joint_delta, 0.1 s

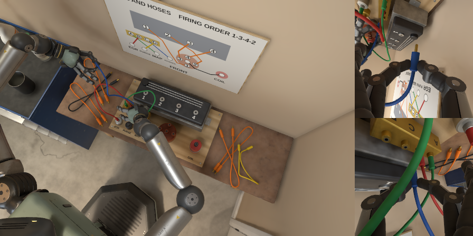R joints 85 11 -86 87 -49 -14 12, 606 188 147, 33 60 -73, -84 54 6, 5, tips 0 -11 143, 23 77 145, 0 11 145, -23 78 145. L joints 105 71 -94 75 -65 42 -35, 629 416 275, 41 -67 -62, 81 57 -8, 5, tips 0 13 144, 23 -78 145, 0 -10 146, -23 -78 145. Torso joints 700. Base. Camera 404 -226 1309, 23 18 -96, 61 -79 0

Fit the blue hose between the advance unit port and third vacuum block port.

R497501499499503500496495t500537473i500500500m500449452r500500500 L500501500501500500500495t500464477i500499500m500553437r500500500 B500500500
